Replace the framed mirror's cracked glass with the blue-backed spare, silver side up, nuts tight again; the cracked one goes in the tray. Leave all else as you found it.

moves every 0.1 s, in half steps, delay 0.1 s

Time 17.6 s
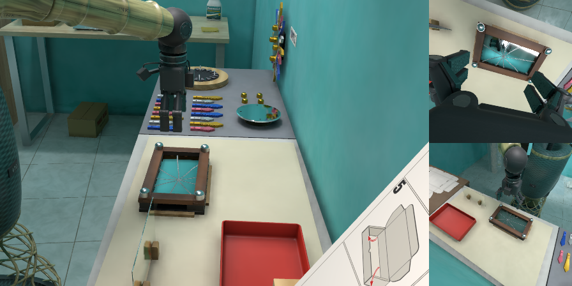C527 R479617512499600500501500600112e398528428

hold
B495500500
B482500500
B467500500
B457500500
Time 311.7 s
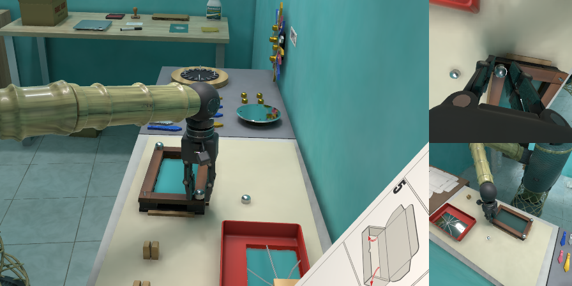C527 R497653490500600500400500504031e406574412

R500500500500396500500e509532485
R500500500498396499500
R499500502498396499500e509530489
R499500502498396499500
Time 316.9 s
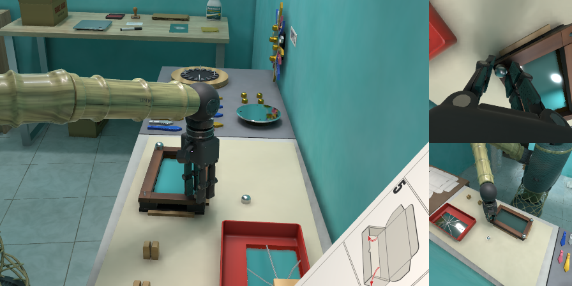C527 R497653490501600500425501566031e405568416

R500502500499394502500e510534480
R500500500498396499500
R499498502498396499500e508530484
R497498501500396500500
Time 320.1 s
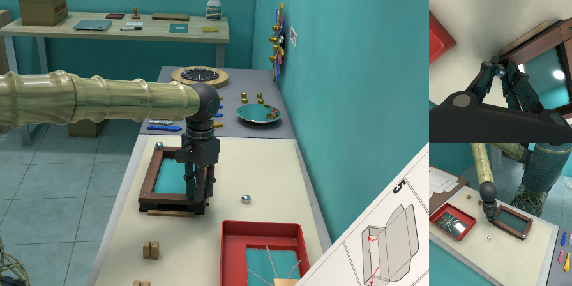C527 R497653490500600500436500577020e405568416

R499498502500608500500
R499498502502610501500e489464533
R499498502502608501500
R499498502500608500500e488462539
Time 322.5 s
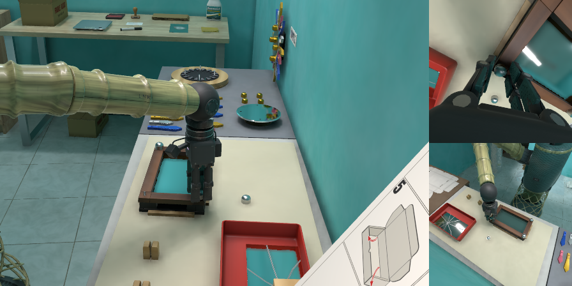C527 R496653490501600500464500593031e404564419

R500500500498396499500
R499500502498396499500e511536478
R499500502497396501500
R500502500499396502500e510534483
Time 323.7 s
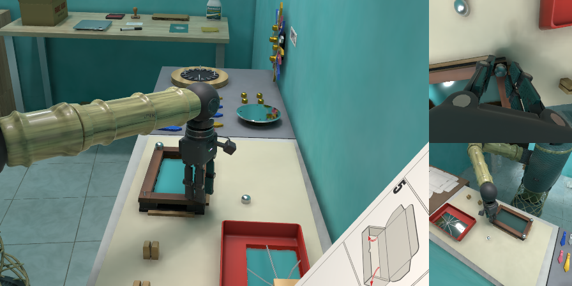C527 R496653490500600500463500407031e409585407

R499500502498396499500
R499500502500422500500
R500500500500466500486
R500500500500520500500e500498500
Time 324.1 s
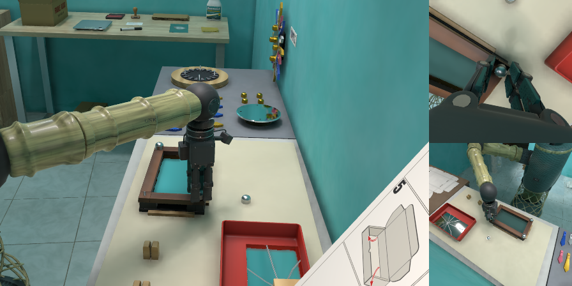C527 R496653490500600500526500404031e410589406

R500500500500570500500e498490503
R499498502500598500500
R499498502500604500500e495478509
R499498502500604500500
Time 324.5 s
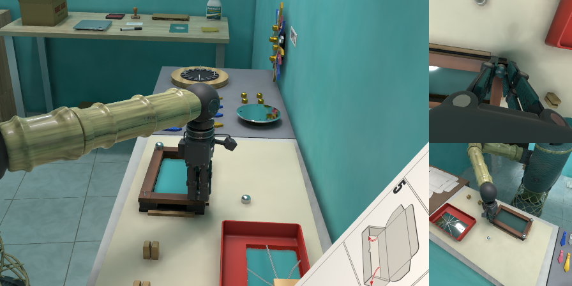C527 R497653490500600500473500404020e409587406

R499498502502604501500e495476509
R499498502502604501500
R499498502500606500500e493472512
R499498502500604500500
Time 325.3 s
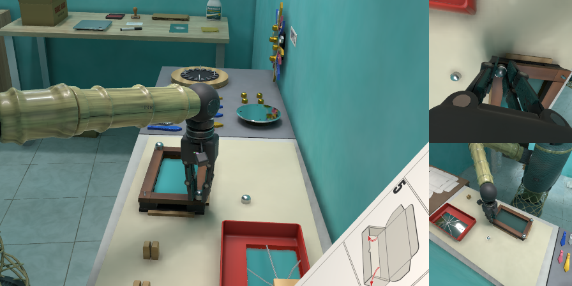C527 R496653490500600500404500529020e407575412

R499498502502604501500e492468521
R499498502502606501500
R499498502500608500500e490466524
R499498502500608500500
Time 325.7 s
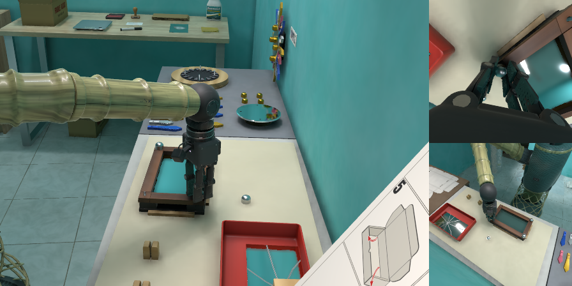C527 R496653490500600500446500584020e405568416

R501498503500610500500e489464530
R501498503500608500500
R501498503500608500500e487460537
R499498502500610500500
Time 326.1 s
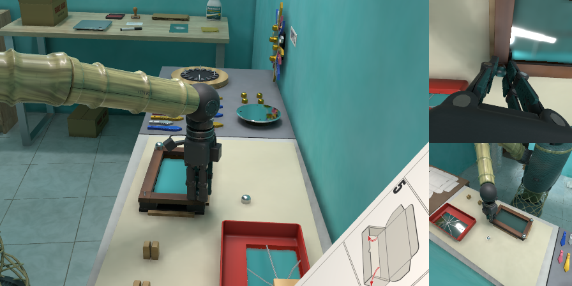C527 R496654490500600500535500593020e402560423

R499498502502610501500e486460546
R499498502500610500500e485464547
R501498503500610500500
R501498503500610500500e486462557
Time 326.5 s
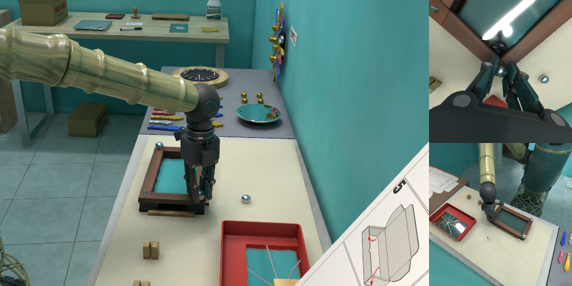C527 R496654490500600500593500536020e400551432

R501498503500610500500
R499498502500604500500e486466562
R499498502500566500500
R499498502500524500500
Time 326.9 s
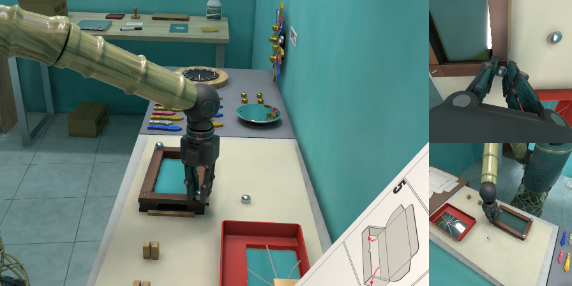C527 R497654490500600500592500460020e397544445

hold
hold
hold
R499498502500454500511e506514471
R499498502498406499500e513528444
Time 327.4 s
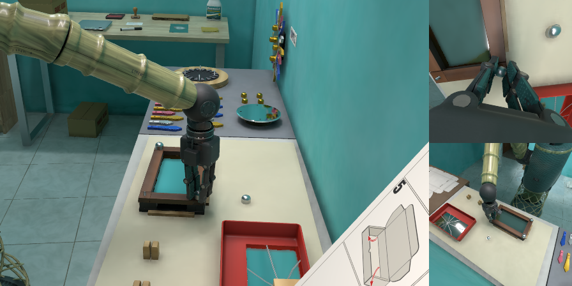C527 R496654490500600500591500460020e396543447

R500498500498390499500
R500500500500390500500e516538439
R499500502500390500500e516542439
R501500498500390500500e514542446
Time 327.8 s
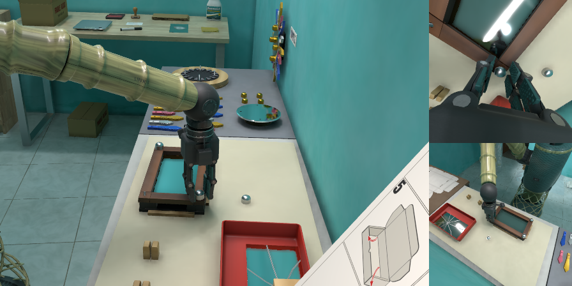C527 R496653490500600500592500540031e399549435

R500500500500392500500e515542453
R499500502498392499500e514542457
R500502500498392499500
R500500500500392500500e515540464
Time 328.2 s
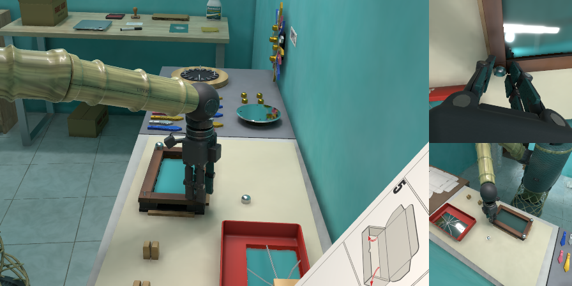C527 R496653490501600500541500591031e402558424

R499500502499390502500
R500500500498390499500e511540470
R500500500498394499500
R498500499500396500500e510536476
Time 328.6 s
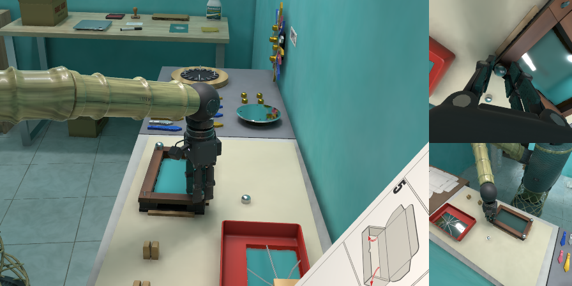C527 R497653490500600500451500587031e404567417

R499500502500396500500
R500500500498396499500e510534480
R499500502498396499500
R499500502500396500500e510532483
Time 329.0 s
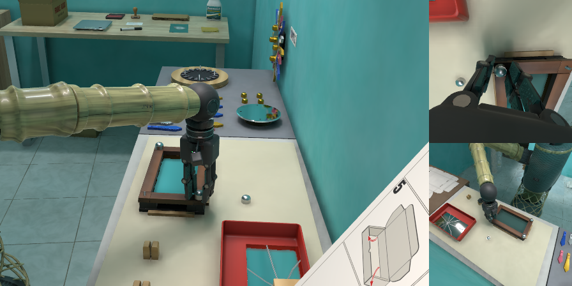C527 R496653490501600500403501525031e406574412

R500500500499398502500
R500500500498398499500e509528489
R499502502498396499500
R500500500500396500500e507530488
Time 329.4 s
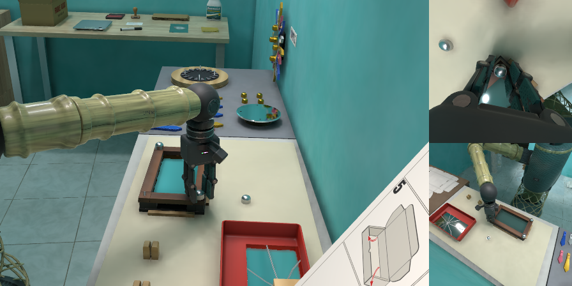C527 R496653490500600500414500449031e408581409

R500500500500396500500
R500500500500396500500e506526490
R499498502498396499500
R499500502498396499500e507524492
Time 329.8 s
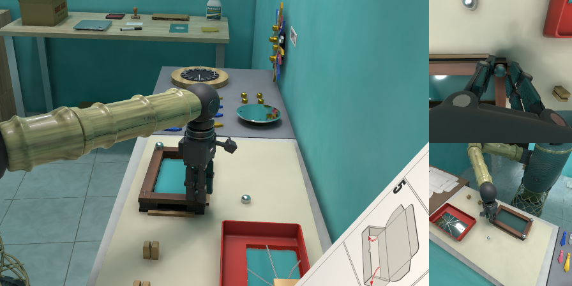C527 R496653490500600500477500403031e409587406

R499500502500412500500
R500502500500454500500
R500498500500504500482
R499498502500556500500e500492504
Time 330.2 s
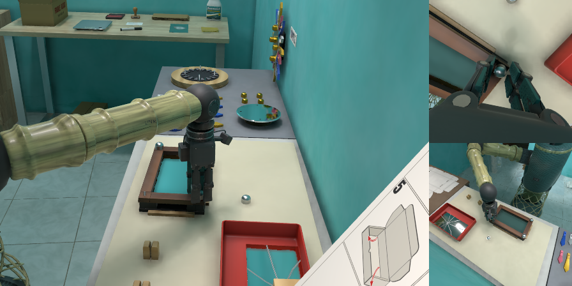C527 R496654490500600500525500403031e410590405

R500498500500590500500
R500500500500604500500e495478509
R500500500500606500500
R500500500502604501500e495478509
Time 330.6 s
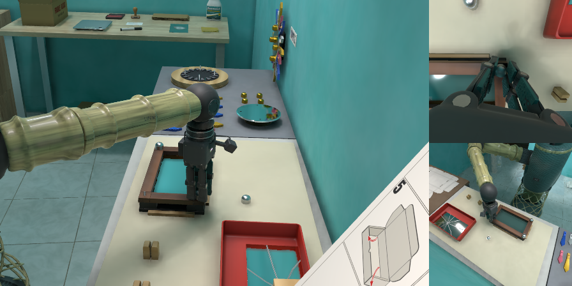C527 R496653490500600500459500409020e410587406

R500500500502604501500
R500498500500604500500e494474510
R500498500500604500500
R500498500500602500500e492472514
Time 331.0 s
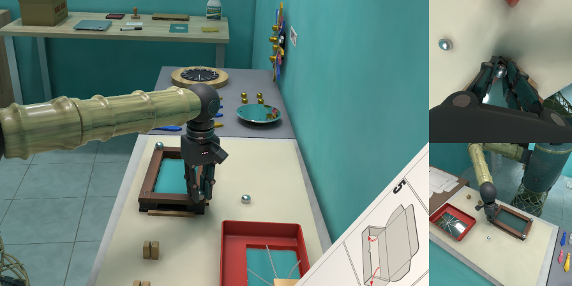C527 R496654490500600500406500465020e408581408

R500498500500604500500
R499498502500606500500e492470516
R499498502500604500500
R500498500500604500500e492468521
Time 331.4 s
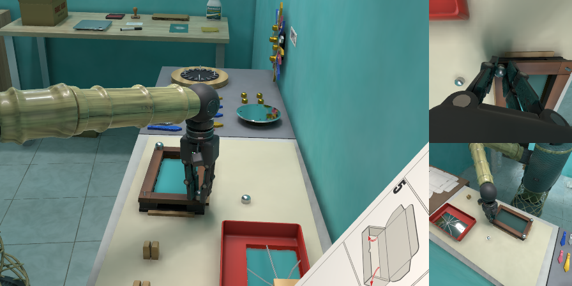C527 R496654490500600500406500533020e406575412

R500498500500604500500
R500498500502604501500e493466524
R499498502502608501500e492466525
R499498502500608500500
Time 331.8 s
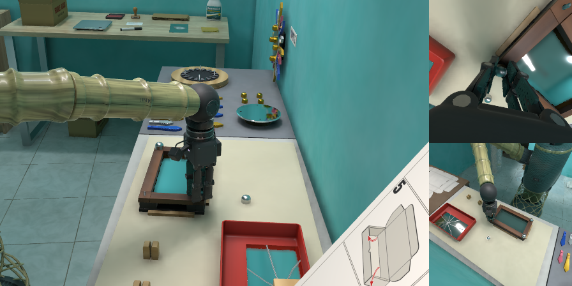C527 R496654490500600500458500591020e404567416

R499498502500610500500e489464533
R499498502500610500500
R499498502502608501500e489462538
R499498502500608500500
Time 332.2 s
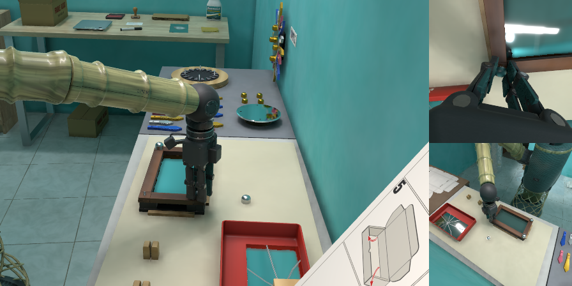C527 R496654490500600500550500587020e402559424

R499498502500608500500e487462544
R501498503500610500500
R499498502500610500500e487462553
R499498502500592500500
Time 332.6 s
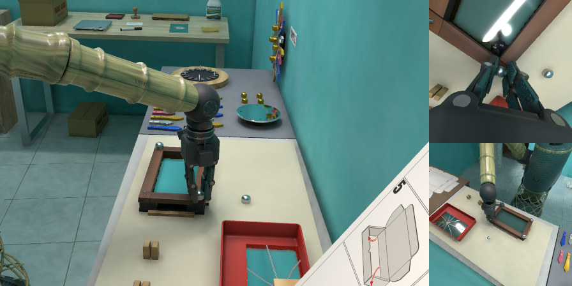C527 R496654490500600500597500523021e399551434

R500500500500486500500
hold
hold
hold
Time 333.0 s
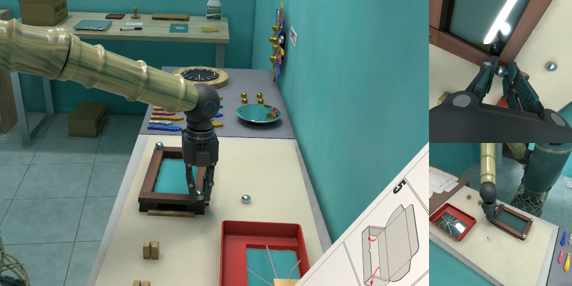C527 R496654490500600500598500517021e399549437

hold
R499500502500498500511
hold
hold
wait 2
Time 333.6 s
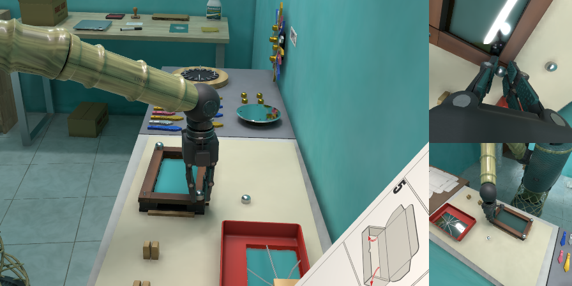C527 R496654490500600500598500518021e399549436

hold
hold
hold
R500498500500494500500
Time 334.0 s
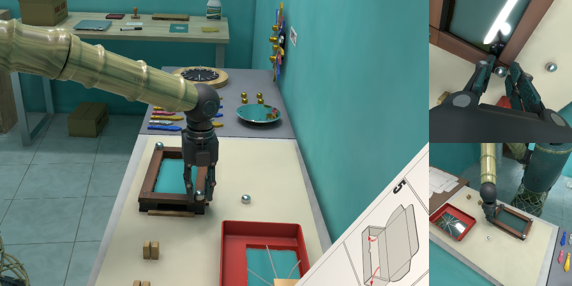C527 R496654490500600500598500518032e399549436

R500484500500460500500e501512475
R500466500500418500500e501522456
R501450498500400500500e500522453
R502444501498396499500e502522459
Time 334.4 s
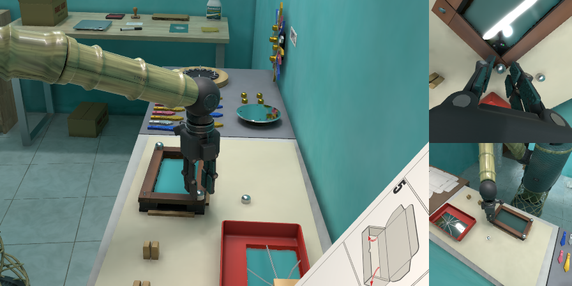C527 R496649490500600500582500557032e399551431

R517462510498396499500e517534475
R538488518500396500500e538548495
R562502526499400502500e553558516
R574504533500402500503e561562535
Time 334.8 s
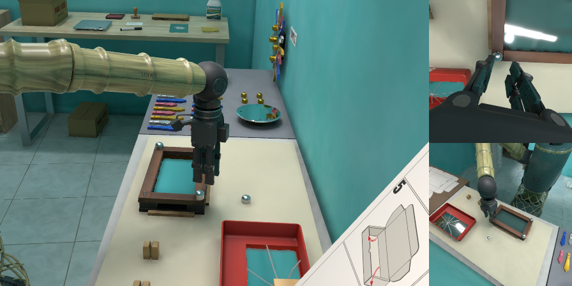C527 R502642493500600500517500598032e402558426

R576504537500406500500e558562547
R577508535498408499500e557564553
R570524531499408497500e553564548
R559550526499404497500e544566539
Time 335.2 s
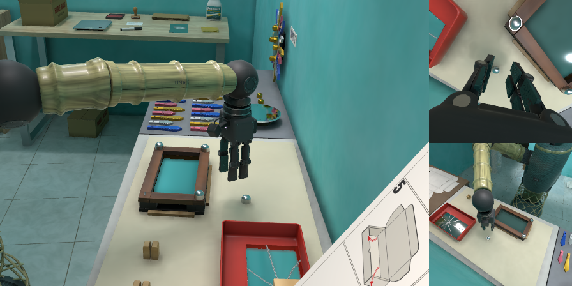C527 R519643500499600500448500586035e416572435

R540556519499418497500e536556526
R521536512498456499500
R504510505501486498500
R499498502501498498500
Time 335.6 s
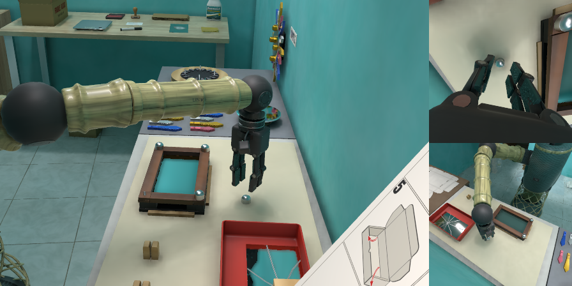C527 R526652503499600500415500553035e423584441

hold
hold
hold
R497498501
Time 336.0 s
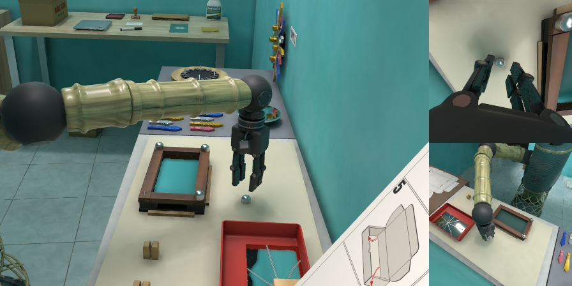C527 R526652503500600500415500552035e423584441

hold
R500508500500484500500
R500526500500442500500
R499542502500426500500e509532485
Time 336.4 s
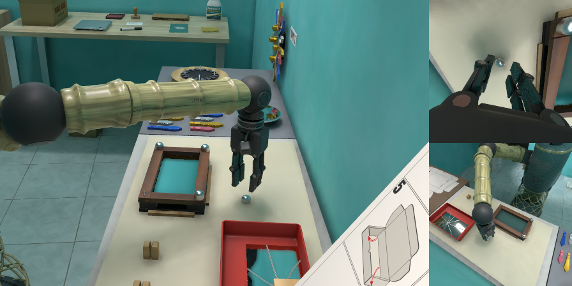C527 R526653503500600500410500543035e423584441

R499546502500454500500e510532487
R500540500
R499528502
R500514500500502500480
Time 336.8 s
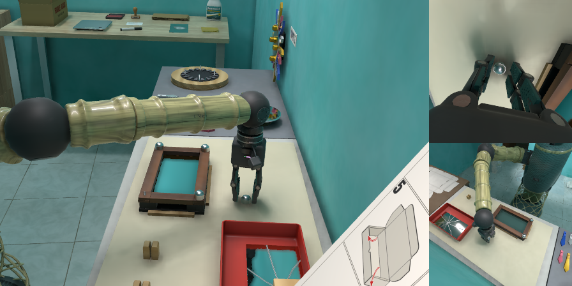C527 R526663503500600500401500515035e425590439

hold
hold
hold
hold
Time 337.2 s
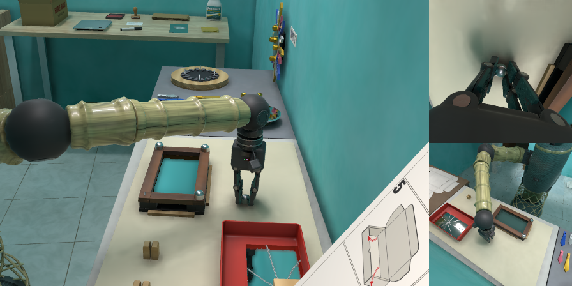C527 R526664503500600500401500516021e425591439

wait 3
R499476502498464499500
R496450500498430499500e494492491
R470430496500420500500e484480469
R442428488500420500500e470466445
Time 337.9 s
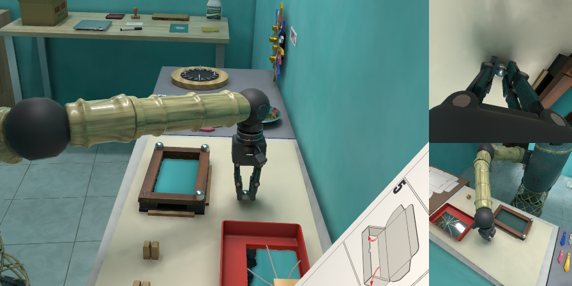C527 R526659503500600500401500489020e425590438

R413436482500420500500e456462422
R390452480499418502500e450468409
R381474480499418502500e449482403
R381492477501420503500e451496407
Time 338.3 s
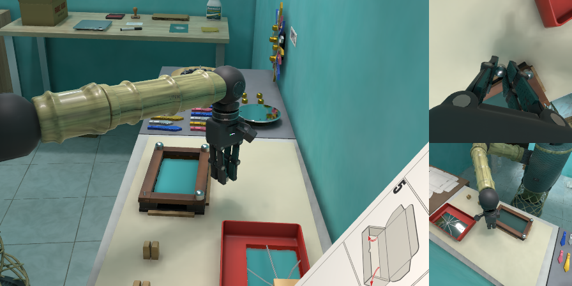C527 R508645500501600500426501433020e415582422

R378502477500418504500e451506412
R379502476500418504500e452510417
R381500480498420503500e453512423
R384502479499418502500e455514431
